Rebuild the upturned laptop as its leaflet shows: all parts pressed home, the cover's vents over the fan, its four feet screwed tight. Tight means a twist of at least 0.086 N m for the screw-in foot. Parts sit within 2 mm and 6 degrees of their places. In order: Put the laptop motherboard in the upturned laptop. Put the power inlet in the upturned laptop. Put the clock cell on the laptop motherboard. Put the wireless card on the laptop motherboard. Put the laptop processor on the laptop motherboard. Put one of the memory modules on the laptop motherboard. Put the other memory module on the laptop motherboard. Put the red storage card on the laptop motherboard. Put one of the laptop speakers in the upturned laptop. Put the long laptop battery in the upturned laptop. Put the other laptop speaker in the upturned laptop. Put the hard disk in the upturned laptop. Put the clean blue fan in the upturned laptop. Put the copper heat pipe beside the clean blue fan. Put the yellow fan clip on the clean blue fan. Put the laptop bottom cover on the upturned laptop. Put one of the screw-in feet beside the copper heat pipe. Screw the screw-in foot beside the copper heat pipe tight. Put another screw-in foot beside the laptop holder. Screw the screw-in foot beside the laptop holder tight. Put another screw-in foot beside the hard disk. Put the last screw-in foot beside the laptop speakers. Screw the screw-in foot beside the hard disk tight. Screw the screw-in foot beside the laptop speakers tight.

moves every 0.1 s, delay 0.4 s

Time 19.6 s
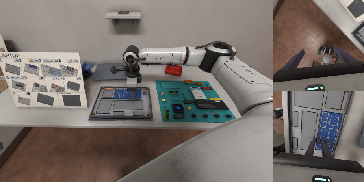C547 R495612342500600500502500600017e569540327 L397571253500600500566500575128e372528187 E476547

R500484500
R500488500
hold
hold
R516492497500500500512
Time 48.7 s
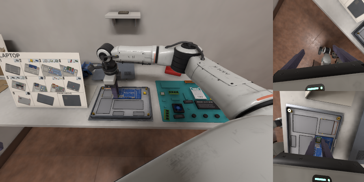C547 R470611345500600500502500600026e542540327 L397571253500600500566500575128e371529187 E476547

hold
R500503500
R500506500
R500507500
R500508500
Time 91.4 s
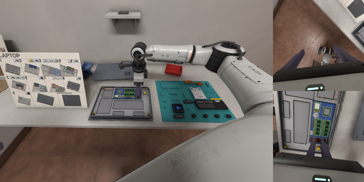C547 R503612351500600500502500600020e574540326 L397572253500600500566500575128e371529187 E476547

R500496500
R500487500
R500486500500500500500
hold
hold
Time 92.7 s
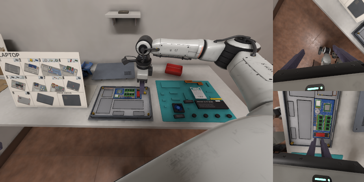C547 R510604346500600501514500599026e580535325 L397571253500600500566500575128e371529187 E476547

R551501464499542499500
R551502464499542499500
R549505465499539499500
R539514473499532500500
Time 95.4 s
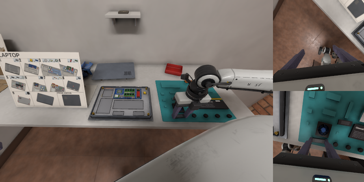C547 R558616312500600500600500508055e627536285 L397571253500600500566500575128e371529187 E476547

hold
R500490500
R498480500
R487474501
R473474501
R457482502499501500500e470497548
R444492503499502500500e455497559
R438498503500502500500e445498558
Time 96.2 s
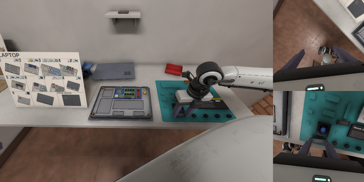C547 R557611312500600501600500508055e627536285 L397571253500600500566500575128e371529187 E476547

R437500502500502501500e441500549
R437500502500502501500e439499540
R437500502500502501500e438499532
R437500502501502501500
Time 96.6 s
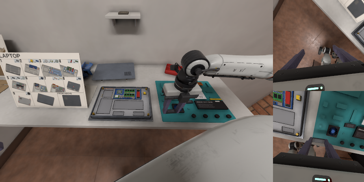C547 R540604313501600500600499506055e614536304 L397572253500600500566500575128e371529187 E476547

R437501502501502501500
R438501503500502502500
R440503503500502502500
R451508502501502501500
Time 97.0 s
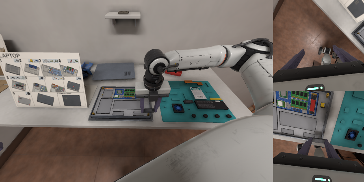C547 R512604314501600499600499503055e586535323 L397571253500600500566500575128e371529187 E476547

R465514502
R481516502
R494514501500500502500
R500508500
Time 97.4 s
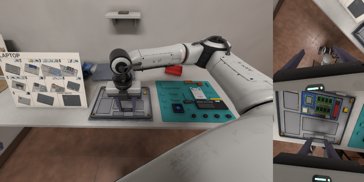C547 R485604315501600499600499500055e559536328 L397571253500600500566500575128e371529187 E476547

hold
hold
hold
hold
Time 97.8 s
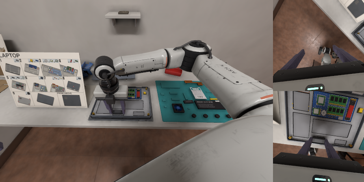C547 R476610315500600500600500498055e549539328 L397571253500600500566500575128e371529187 E476547

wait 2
R500501501
R500502501
R500503500
R500503500
R500503500
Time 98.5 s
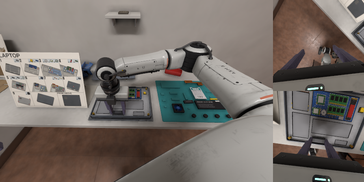C547 R476611315500600500600500498055e550540328 L397571253500600500566500575128e371529187 E476547

R500503500
R500502500
R500501500
hold
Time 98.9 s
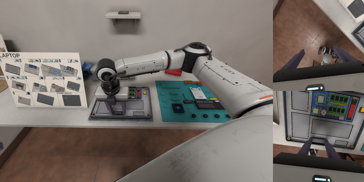C547 R476612315500600500600500498055e550540328 L397571253500600500566500575128e371529187 E476547

hold
R500501500500500500514
R500501500500500500504
hold
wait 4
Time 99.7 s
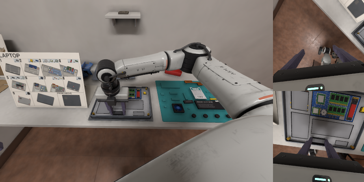C547 R476613315500600500600500498055e550541328 L397571253500600500566500575128e371529187 E476547

hold
R500490500
R500482500
R500487500
R500496500
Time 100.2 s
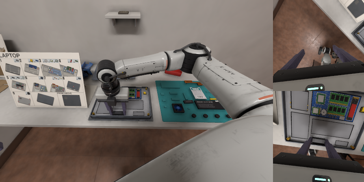C547 R476613315500600500600500498059e550541328 L397571253500600500566500575128e371529187 E476547

hold
hold
R519492502500496500513
R539486505500491500500
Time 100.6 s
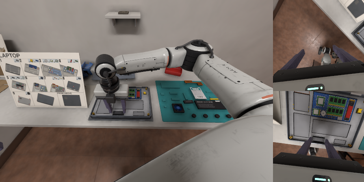C547 R476608315500600500600500498059e550538328 L397571253500600500566500575128e371529187 E476547

R555489506500485500500e556492499
R564497507500479500500e565495492
R568500507500477499500e569498485
R569501507499477499500e568499477
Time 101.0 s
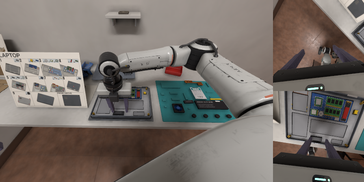C547 R482605316500600500600500503059e553538328 L398572253500600500566500575128e372529187 E476547

R568501507499477499500
R568500507500477499500
R568500508500477499500
R569501508500477499500
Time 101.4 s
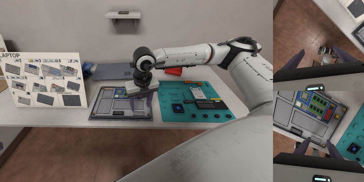C547 R509604319499600501594501533072e581535325 L397571253500600500566500575128e371529187 E476547

R569501507500477499500
R568500507500477499500
R568500508500477499500
R568500508500477499500
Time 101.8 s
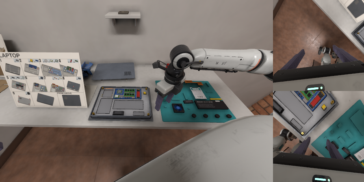C547 R539604323499600501578501563072e610536308 L397571253500600500566500575128e371529187 E476547

R568500508500477499500e518500454
R568500508500477499500e512502460
R568501508500477499500e509502466
R565503507500477499500e506500474
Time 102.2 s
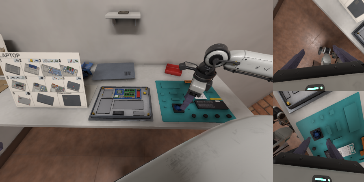C547 R569604326499600500551500586072e628535283 L397571253500600500566500575128e371529187 E476547

R554511506500481499500e503500483
R540518505500486499500e502500491
R522513503
R507504502501498499500
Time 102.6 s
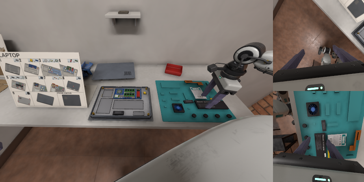C547 R598604329498600500519500598072e634536264 L397571253500600500566500575128e371529187 E476547

hold
R500500500500500499500
hold
hold
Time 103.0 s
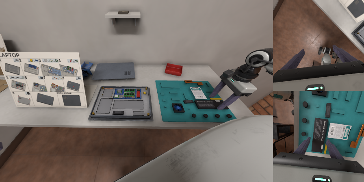C547 R613609330499600500502500600072e635535259 L397571253500600500566500575128e371529187 E476547

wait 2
R499508500
R499515500
R500514500
R500508500
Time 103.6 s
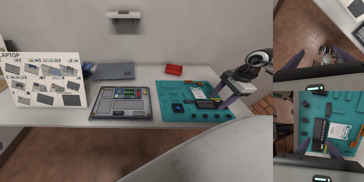C547 R613609330500600500502500600072e635535259 L397571253500600500566500575128e371529187 E476547

hold
R500501500
hold
hold
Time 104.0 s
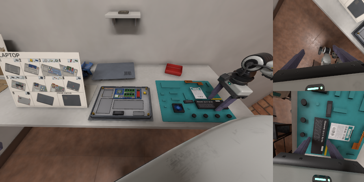C547 R613614331500600500502500600072e635535260 L397571253500600500566500575128e371529187 E476547

R500500500500500500478
hold
hold
hold
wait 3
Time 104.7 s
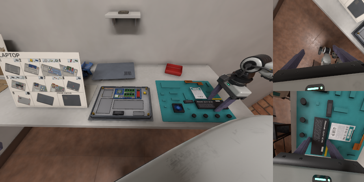C547 R613615330500600500502500600072e635535260 L397571253500600500566500575128e371529187 E476547

hold
R500492500500500500490
R498484500
R484476500
R468472500
R450480500e498502520
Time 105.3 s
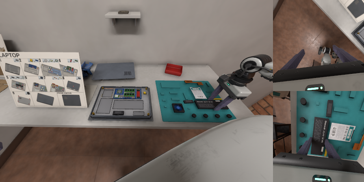C547 R613615330500600500502500600058e635535260 L397571253500600500566500575128e371529187 E476547

R437492500e495503530
R432498500e491501539
R432499500e487500544
R431500500
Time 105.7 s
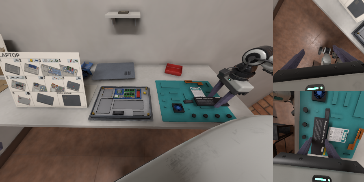C547 R606605330500600500502500600058e634535261 L397571253500600500566500575128e371529187 E476547

R431500499
R431500499
R432499499e462499554
R432499500e455498552
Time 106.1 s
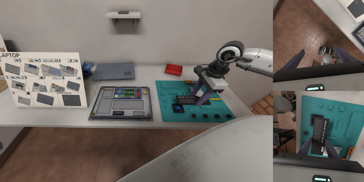C547 R577603330501600500502500600058e630536277 L397571253500600500566500575128e371529187 E476547

R431499500e449498548
R431500500e444500543
R432500500e439499535
R432500500e439498529
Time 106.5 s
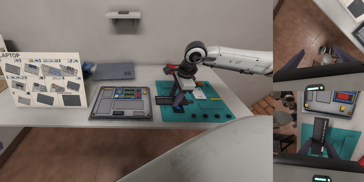C547 R547604330501600500502500600058e616536301 L397571253500600500566500575128e371529187 E476547

R434501500
R445507500
R460513500
R479515501
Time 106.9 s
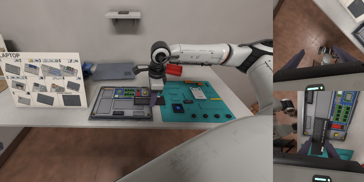C547 R517604330501600499502501600058e591535320 L397571253500600500566500575128e371529187 E476547

R494513502
R500508501
hold
hold
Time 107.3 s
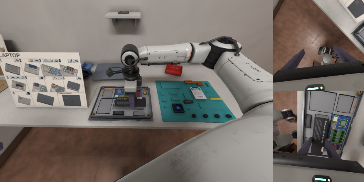C547 R493607329501600499502501600058e568537328 L397571253500600500566500575128e372529187 E476547

hold
hold
hold
hold
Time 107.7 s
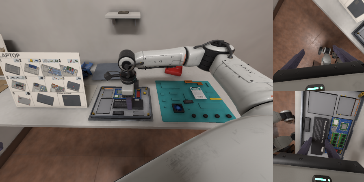C547 R491611330500600500502500600058e567539328 L397571253500600500566500575128e371529187 E476547

hold
R500500500
R500502500
R500504500
R500503500
R500503500
R500505500
R501507500
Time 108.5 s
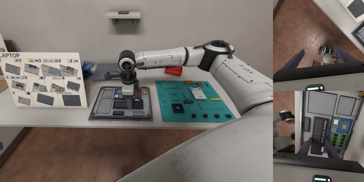C547 R492612330500600500502500600058e567539328 L397571253500600500566500575128e371529187 E476547

R501507500
hold
hold
R501503500
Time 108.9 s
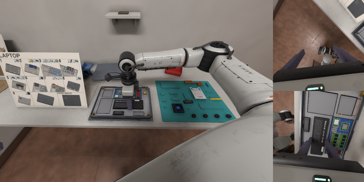C547 R491613330500600500502500600058e567540328 L397571253500600500566500575128e371529187 E476547

R501499500
R501498500
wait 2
R500498500500500500514
R500498500500500500503
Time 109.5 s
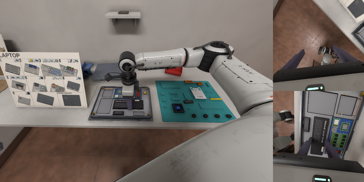C547 R492612330500600500502500600058e567540328 L397571253500600500566500575128e372529187 E476547

R500494500
R500486500
R501486500
hold
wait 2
